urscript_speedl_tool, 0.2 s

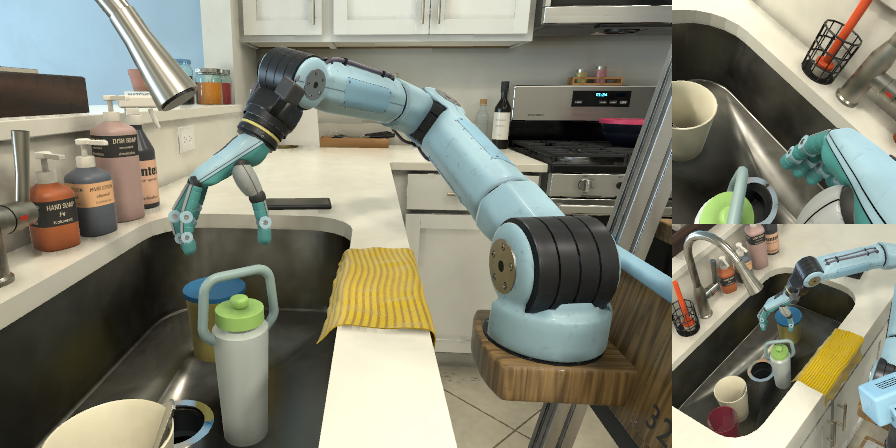R -142 181 590, 10 98 -18, -95 4 -30, 79, tips 15 0 124, 21 94 125, 4 94 125, -13 93 122, -28 95 107. Camera 452, 0 26 97, 100 0 0

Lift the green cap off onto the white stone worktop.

speedl(in_tool([-0.044, 0.004, 0.073, 0.09, 0.18, -0.53]), a=5)
rq_move(47)
set_thumb([0.000, 0.000, 0.000])
set_index([0.000, 0.000, 0.000])
set_middle([0.000, 0.000, 0.000])
set_ring([0.000, 0.000, 0.000])
set_little([0.000, 0.000, 0.000])
